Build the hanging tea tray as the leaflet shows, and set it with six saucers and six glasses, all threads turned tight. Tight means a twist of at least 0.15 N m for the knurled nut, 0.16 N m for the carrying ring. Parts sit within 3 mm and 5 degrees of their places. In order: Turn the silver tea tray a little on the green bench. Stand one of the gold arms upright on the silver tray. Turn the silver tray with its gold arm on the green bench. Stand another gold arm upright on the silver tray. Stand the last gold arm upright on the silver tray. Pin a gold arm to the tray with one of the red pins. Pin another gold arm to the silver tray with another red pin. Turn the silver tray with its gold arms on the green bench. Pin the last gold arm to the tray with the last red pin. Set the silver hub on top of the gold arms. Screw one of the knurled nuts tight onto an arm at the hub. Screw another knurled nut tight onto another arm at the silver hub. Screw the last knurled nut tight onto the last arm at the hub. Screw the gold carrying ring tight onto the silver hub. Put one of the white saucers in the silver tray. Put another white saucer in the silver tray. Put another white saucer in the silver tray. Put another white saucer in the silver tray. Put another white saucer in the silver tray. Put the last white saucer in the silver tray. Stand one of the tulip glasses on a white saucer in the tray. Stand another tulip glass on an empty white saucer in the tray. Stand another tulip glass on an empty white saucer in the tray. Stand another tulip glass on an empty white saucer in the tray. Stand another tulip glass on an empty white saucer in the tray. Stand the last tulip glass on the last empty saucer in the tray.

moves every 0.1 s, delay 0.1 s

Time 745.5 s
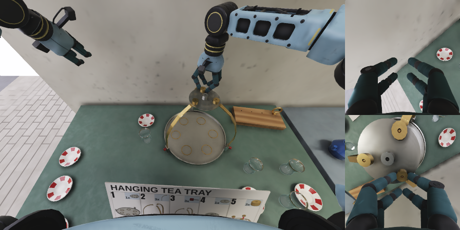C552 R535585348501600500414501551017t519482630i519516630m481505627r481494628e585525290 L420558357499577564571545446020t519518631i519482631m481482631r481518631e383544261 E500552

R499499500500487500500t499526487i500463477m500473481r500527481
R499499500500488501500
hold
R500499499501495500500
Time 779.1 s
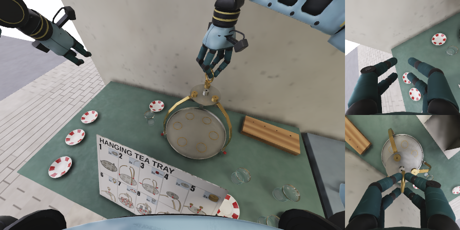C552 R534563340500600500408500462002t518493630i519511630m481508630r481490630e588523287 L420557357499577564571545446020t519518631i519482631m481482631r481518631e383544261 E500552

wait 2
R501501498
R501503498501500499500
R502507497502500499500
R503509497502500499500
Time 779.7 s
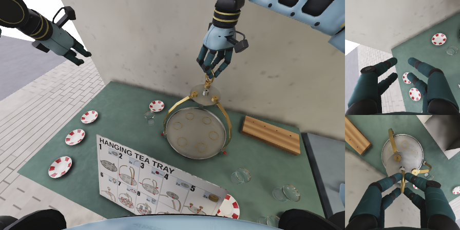C552 R534563340500600500408500462002t518493630i519511630m481508630r481490630e588523287 L420557357499577564571545446020t519518631i519482631m481482631r481518631e383544261 E500552

R503509497502500499500
R503507498
R502504498501500499500
hold
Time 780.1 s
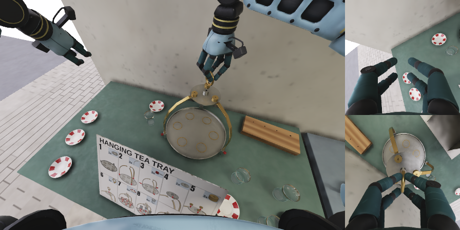C552 R535566339502600502408502462002t518493630i519511630m481508630r481490630e590524287 L420557357499577564571545446020t519518631i519482631m481482631r481518631e383544261 E500552

hold
Rt500511495r500520490
hold
hold
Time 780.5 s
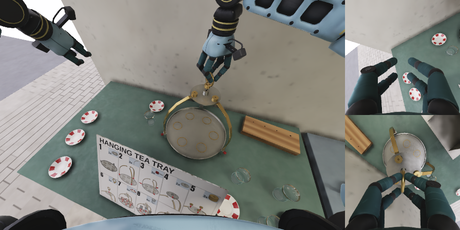C552 R535567339502600503408503462002t518493630i519511630m481509630r481490630e590524287 L420557357499577564571545446020t519518631i519482631m481482631r481518631e383544261 E500552

R501500499
R501502499
R501504499
R501505499
R501506498
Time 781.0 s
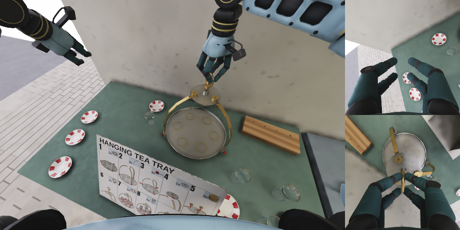C552 R535567339502600503408503462002t519493630i519511630m481509630r481490630e590524287 L420557357499577564571545446020t519518631i519482631m481482631r481518631e383544261 E500552

R501506498
R501499499
hold
hold
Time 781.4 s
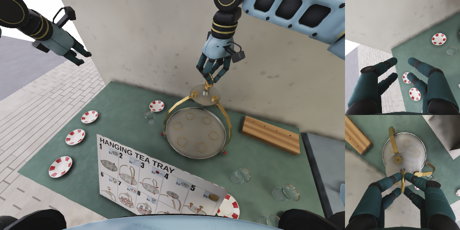C552 R535568340502600503408503462002t519493630i519511630m481509630r481490630e591525288 L420557357499577564571545446020t519518631i519482631m481482631r481518631e383544262 E500552

hold
hold
hold
R501496498
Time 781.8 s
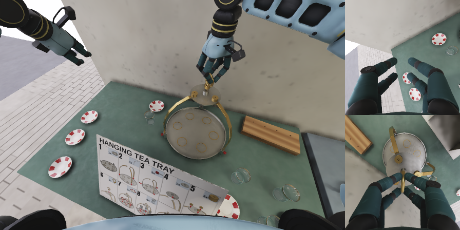C552 R535568339502600503408503462002t519493630i519511630m481509630r481490630e590525287 L420557357499577564571545446020t519518631i519482631m481482631r481518631e383544261 E500552

R501493499
R501490499
R501489498
R501491498
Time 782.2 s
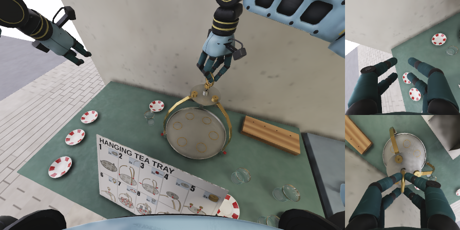C552 R535566339502600503408503462002t519493630i519511630m481509630r481490630e590524287 L420557357499577564571545446020t519518631i519482631m481482631r481518631e383544261 E500552

hold
hold
hold
hold
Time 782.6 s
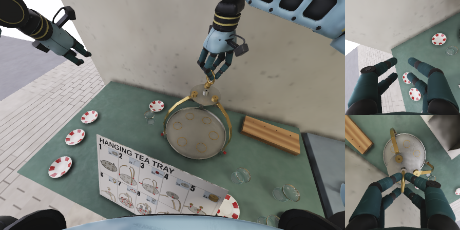C552 R535564339502600503408503462002t519493630i519511630m481509630r481490630e590524287 L420557357499577564571545446020t519518631i519482631m481482631r481518631e383544261 E500552

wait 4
R500502499
R500504499
R500506499499500501500
R501507499
hold
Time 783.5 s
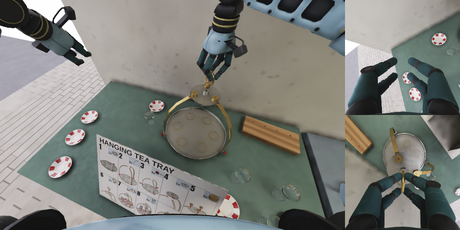C552 R535565339502600503408503462002t519493630i519511630m481509630r481490630e590524287 L420557357499577564571545446020t519518631i519482631m481482631r481518631e383544261 E500552

hold
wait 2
R500500498
R500501498
R500503498
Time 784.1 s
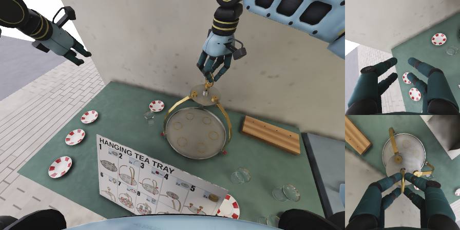C552 R535567339501600502408502462002t519493630i519511630m481509630r481490630e590525287 L420557357499577564571545446020t519518631i519482631m481482631r481518631e383544261 E500552

R501504499
R501505499501500500500
R501505499
R501505498
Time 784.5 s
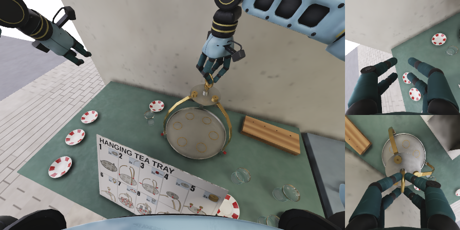C552 R535568339501600502408502462002t519493630i519511630m481509630r481490630e590525288 L420557357499577564571545446020t519518631i519482631m481482631r481518631e383544261 E500552

R501505498
R501505498
R501504498
R501499498
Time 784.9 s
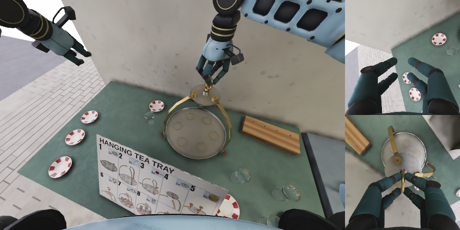C552 R535570339502600503408502462002t519493630i519511630m481509630r481490630e591526288 L420557357499577564571545446020t519518631i519482631m481482631r481518631e383544261 E500552

hold
hold
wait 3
R500499498500521500500
R500499498500542500500
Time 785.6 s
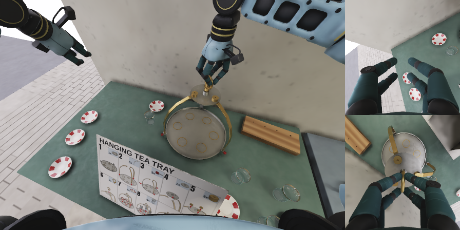C552 R535570339502600502408502462002t519493630i519511630m481509630r481490630e591526287 L420557357499577564571545446020t519518631i519482631m481482631r481518631e383544261 E500552

R500499498500559500500e494493500
R500500498500566500500
R500500498501568500500
R500500498501568500500e494492499
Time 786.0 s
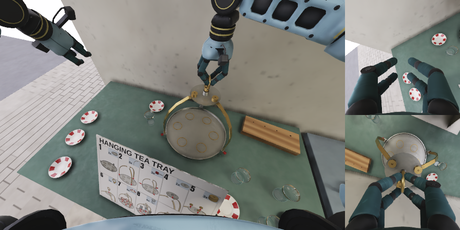C552 R534570339503600501401503514002t519493631i519511630m481509630r481490630e590525287 L420557357499577564571545446020t519518631i519482631m481482631r481518631e383544261 E500552

R500499498500568500500
R500499498500568500500
R500500498500568500500e495492498
R500500498500568500500
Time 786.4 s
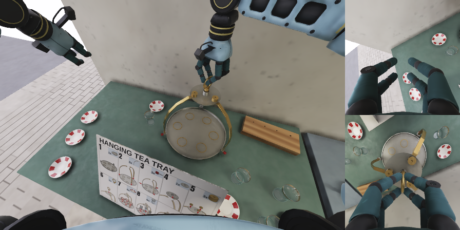C552 R534570339503600499439503579002t519493631i519511630m481509630r481491630e588522287 L420557357499577564571545446020t519518631i519482631m481482631r481518631e383544261 E500552

R500500498500568500500
R500499498500568500500e496492497
R500500498500568500500
R500500498500568500500
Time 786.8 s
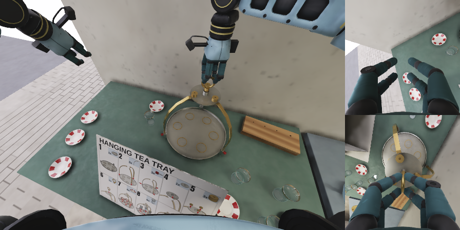C552 R534570339501600497510503599002t519493631i519511630m481509630r481491630e587520286 L420557357499577564571545446020t519518631i519482631m481482631r481518631e383544261 E500552

R500500499500568500500e496490496
R500500499500568499500
R500500499500568499500
R500500499500564500500
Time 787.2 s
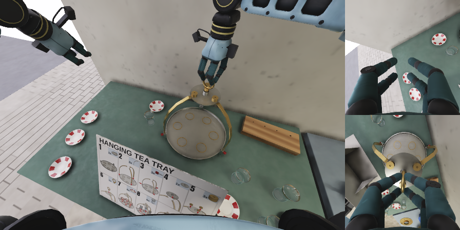C552 R534570339499600497576503565002t519493631i519511630m481509630r481491630e587517284 L420557357499577564571545446020t519518631i519482631m481482631r481518631e383544261 E500552

R500500499500546500500e497493496
R500500498500526500500
hold
hold
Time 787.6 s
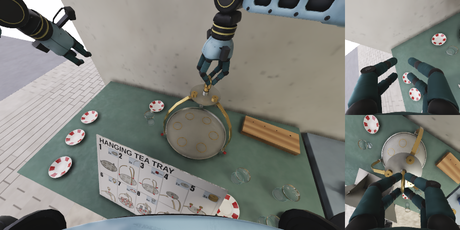C552 R534570339498600498599503515002t519493631i519511630m481509630r481491630e586514283 L420557357499577564571545446020t519518631i519482631m481482631r481518631e383544261 E500552

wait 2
Rt500506498i500490496m500490496r500510496
Rt500501500i500501500m500501500r500501500
Rt500498500i500502500m500502500r500498500
Rt500496500i500503500m500503500r500496500
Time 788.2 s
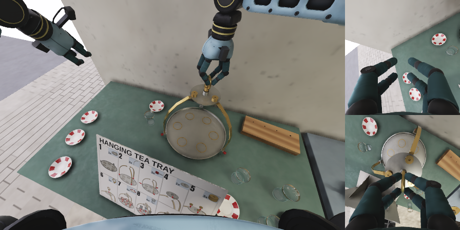C552 R534570339498600498599502510004t519492631i519513630m481511631r481490631e586514282 L420557357499577564571545446020t519518631i519482631m481482631r481518631e383544261 E500552

hold
R501500499r500498500
hold
Rr500501500
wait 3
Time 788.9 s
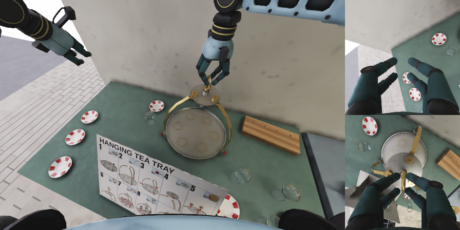C552 R534570339498600498599502510011t519487631i519515630m481513631r481488631e586514283 L420557357499577564571545446020t519518631i519482631m481482631r481518631e383544261 E500552

hold
Rt500498500i500499500r500499500
Rm500501500
Rt500498500r500498500
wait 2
R501498498501503499500
R501495498502506498500
R501490498
R501485498501501499500
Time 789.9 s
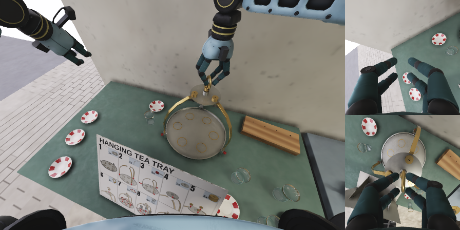C552 R534570339499600499600501508012t519486631i519514630m481514631r481486631e586513282 L420557357499577564571545446020t519518631i519482631m481482631r481518631e383544261 E500552

R501482498501488499500
R501483499500473500500
R501488499500455500500e499504503
R501493499500441500500e501507505
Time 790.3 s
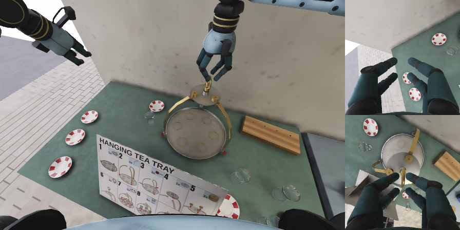C552 R534566339500600500599500512011t519486631i519514630m481514631r481486631e586512282 L420557357499577564571545446020t519518631i519482631m481482631r481518631e383544261 E500552

R501497499500433500500e502509506
R501499499500430500500
R502500499500428500500
R501500499500427500500e503511506
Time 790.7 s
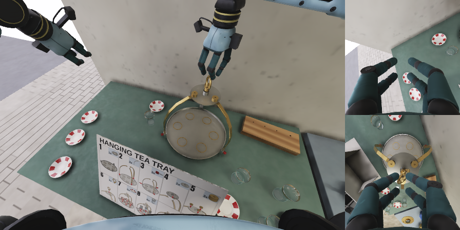C552 R534563339500600500565500576011t519486631i519514630m481514631r481486631e586515283 L420557357499577564571545446020t519518631i519482631m481482631r481518631e383544261 E500552

R501500499500426500500
R501500499500426500500
R501500499500426500500e502510505
R501500499500425500500
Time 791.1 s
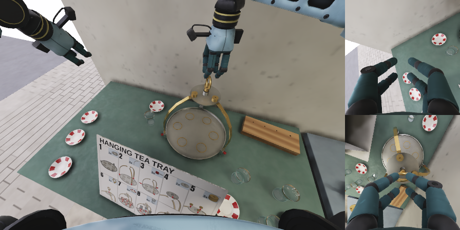C552 R534563339501600500488500599011t519486631i519514630m481514631r481486631e588519285 L420558357499577564571545446020t519518631i519482631m481482631r481518631e383544261 E500552

R501500498500425500500
R501499498500426500500e501509504
R501500499500430500500
R501500499500436500500
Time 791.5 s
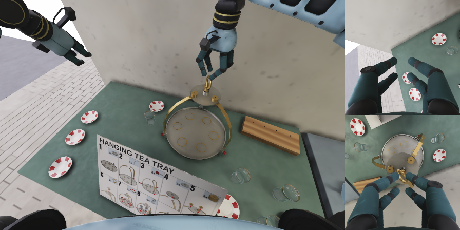C552 R534563339500600500418500558011t519486631i519514630m481514631r481486631e589522287 L420558357499577564571545446020t519518631i519482631m481482631r481518631e383544261 E500552

R501503499500451500500
R501507498500468500500
R501512499500484500500e501504502
R501515498
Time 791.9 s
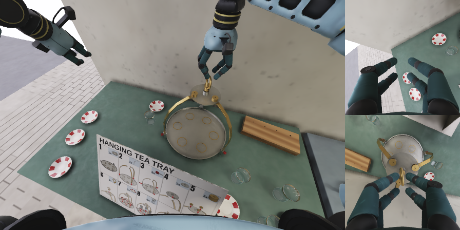C552 R534564339500600500400500505011t519486631i519514630m481514631r481486631e589524288 L420557357499577564571545446020t519518631i519482631m481482631r481518631e383544261 E500552

R500515499500502500500
R501513498500510500500
R500508499500526500500
R501504499500543500500
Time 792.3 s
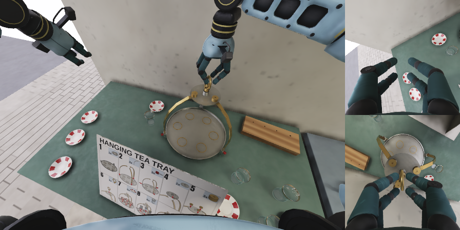C552 R534569339500600500400500499011t519486631i519514630m481514631r481486631e590526288 L420558357499577564571545446020t519518631i519482631m481482631r481518631e383544261 E500552

R501501499500558500500e497493498
R501500499500568500500i500500501
R501499499500572500500
R501500499500574500500e496491497
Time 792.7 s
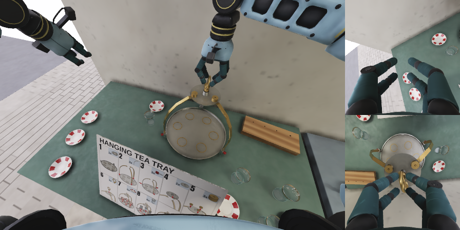C552 R534570339501600500415501552012t519485631i519514631m481515631r481486631e590524287 L420558357499577564571545446020t519518631i519482631m481482631r481518631e383544261 E500552

R501500499500574500500
R501500499500575500500
R501499498501575500500e497490496
R501500498501575500500
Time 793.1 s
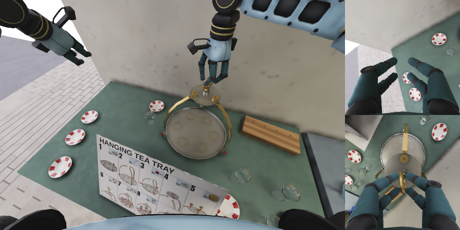C552 R534570339501600499471501596012t519485631i519514631m481515631r481486631e589521286 L420557357499577564571545446020t519518631i519482631m481482631r481518631e383544261 E500552

R501499498501575500500m500498500e496488495
R501499498500574501500t500501500
R501499498500573501500e494488495
R501500499500570500500m500496499
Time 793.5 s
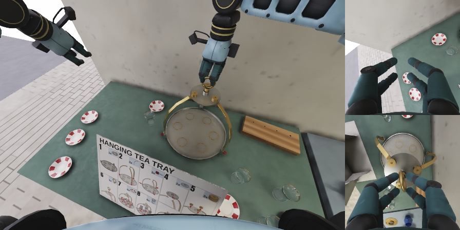C552 R534570339500600500560500580012t519485631i519514631m481516632r481486631e588518284 L420558357499577564571545446020t519518631i519482631m481482631r481518631e383544261 E500552

R501500499500563500500
R501499499500554500500
R501499498500542500500m500496499e495493497
R501499499500531500500
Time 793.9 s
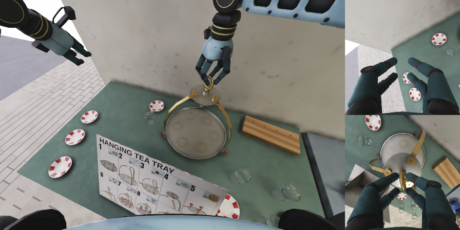C552 R534570339500600499598500519012t519486631i519514631m481515632r481486631e587515283 L420557357499577564571545446020t519518631i519482631m481482631r481518631e383544261 E500552

R500500498500519500500m500496498
hold
Rt500501499
R501499499
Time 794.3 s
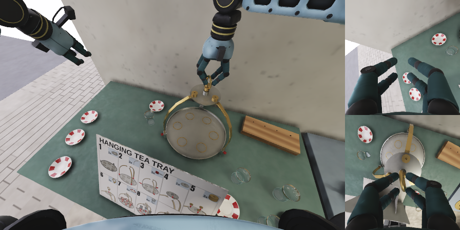C552 R534570339500600499600500491012t519486631i519514631m481514631r481486631e586513282 L420557357499577564571545446020t519518631i519482631m481482631r481518631e383544261 E500552

hold
hold
R500498499501495500500
R500496499501491500500t500500501
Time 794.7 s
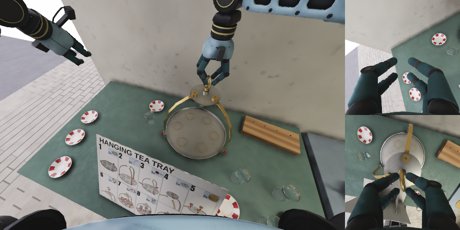C552 R534570339500600499600500491012t519486631i519514631m481514631r481486631e586513282 L420557357499577564571545446020t519518631i519482631m481482631r481518631e383544261 E500552

R501491499500489500500
R501486499500487500500
R501483499500479500500m500500501
R501483498500468500500m500502501
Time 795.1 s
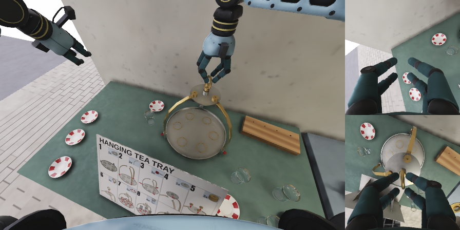C552 R534567339500600500600500504012t519486632i519514631m481512630r481486631e586513282 L420557357499577564571545446020t519518631i519482631m481482631r481518631e383544261 E500552

R501488499500453500500e499503503
R501494498500441500500e501506505
R501498499500433500500e501508506
R501499499500430500500m500501500
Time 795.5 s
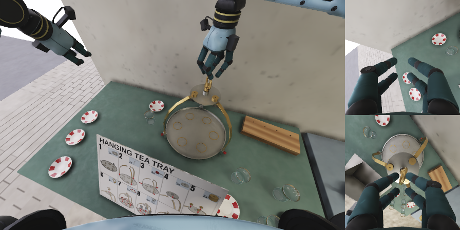C552 R534563339500600500584500554012t519486632i519514631m481513631r481486631e586514283 L420557357499577564571545446020t519518631i519482631m481482631r481518631e383544261 E500552

R501500499500428500500
R501500499500427500500e502511506
R501500499500426500500
R501499499500426500500
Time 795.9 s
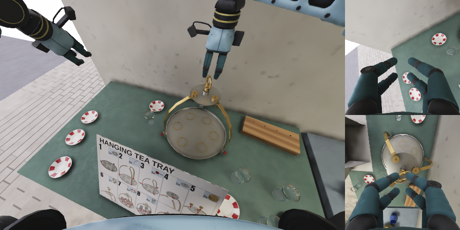C552 R534563339500600500520500598012t519486632i519514631m481514631r481486631e587518285 L420557357499577564571545446020t519518631i519482631m481482631r481518631e383544261 E500552

R501500499500425500500e501510505
R501500499500425500500
R501500498500425500500
R501499498500426500500e501509505
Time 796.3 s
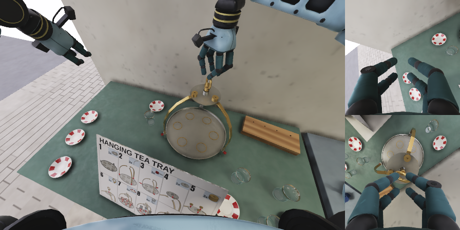C552 R534563339501600500440500580012t519486632i519514631m481514631r481486631e588520286 L420557357499577564571545446020t519518631i519482631m481482631r481518631e383544261 E500552

R501500498500430500500
R501500499500436500500
R500504499500452500500
R501507499500468500500e500505502
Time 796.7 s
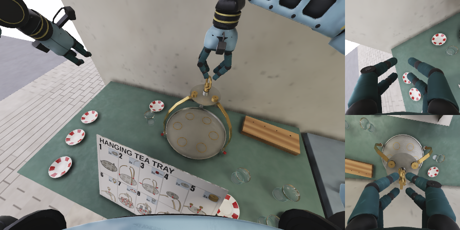C552 R534563339500600500401500516012t519486632i519514631m481514631r481486631e589524287 L420557357499577564571545446020t519518631i519482631m481482631r481518631e383544261 E500552

R501512499
R501515499
R501515499500502500500
R501513498500510500500
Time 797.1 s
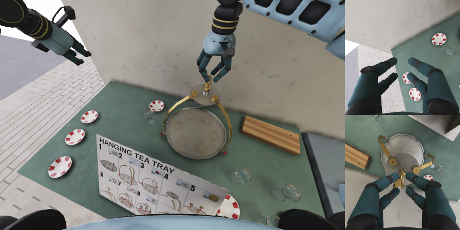C552 R534567339500600500400500496012t519486632i519514631m481514631r481486631e590525288 L420557357499577564571545446020t519518631i519482631m481482631r481518631e383544261 E500552

R501508498500526500500
R500504499500543500500e499496499
R500501499500558500500e498493498
R500500499500567500500t500500499
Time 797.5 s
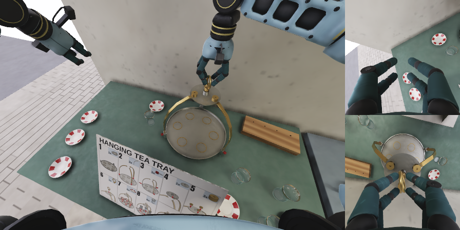C552 R534570339500600500404500526012t519485632i519514631m481515631r481486631e590526288 L420557357499577564571545446020t519518631i519482631m481482631r481518631e383544261 E500552

R501500499500572500500
R501500499500574500500t500501499m500499500e497492497
R501499499500575500500
R501499498500575500500m500498500
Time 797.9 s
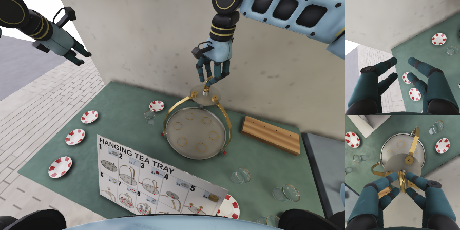C552 R534570339501600499452501587013t519485631i519514631m481516631r481486631e590524287 L420558357499577564571545446020t519518631i519482631m481482631r481518631e383544261 E500552

R501499498501575500500e497490496
R501499499501575500500t500502500
R501500498501575500500e496488495
R501500498500574501500m500496499
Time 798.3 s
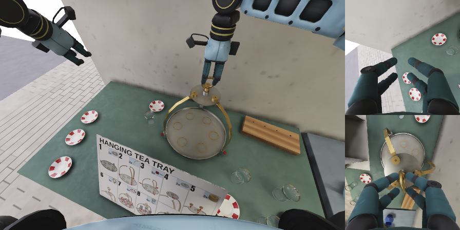C552 R534570339501600500533500594012t519485631i519514631m481516632r481486631e589520286 L420557357499577564571545446020t519518631i519482631m481482631r481518631e383544261 E500552

R501500498500572501500
R501499499500569500500e495490496
R501499499500563500500m500496499
R501499499500554500500m500496499
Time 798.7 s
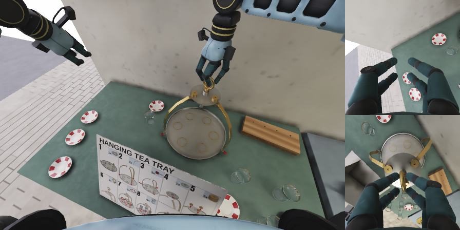C552 R534570339500600499591500542011t519486631i519514631m481515632r481486631e588517284 L420557357499577564571545446020t519518631i519482631m481482631r481518631e383544261 E500552

R501499498500543500500t500500499
R501499498500531500500m500496499e495494498
R500500498500519500500
R500500499
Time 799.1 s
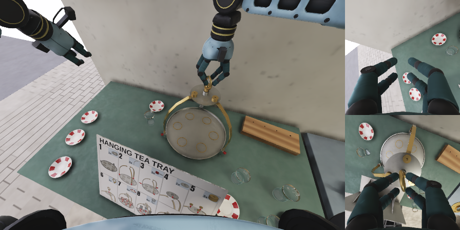C552 R534570339500600499600500496012t519486631i519514631m481514631r481486631e587515283 L420557357499577564571545446020t519518631i519482631m481482631r481518631e383544261 E500552

hold
Rt500500501
hold
Rm500497499
R501499499500498500500
R501498499500493500500m500497499
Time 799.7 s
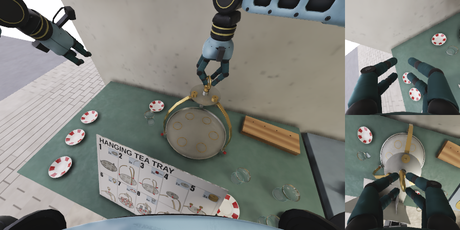C552 R534570339500600499600500491012t519486631i519514631m481514631r481486631e586514283 L420557357499577564571545446020t519518631i519482631m481482631r481518631e383544261 E500552

R500494499501490500500m500497499
R500488498501489500500m500498499
R500483498500484500500m500498499
R501482498500474500500m500500499
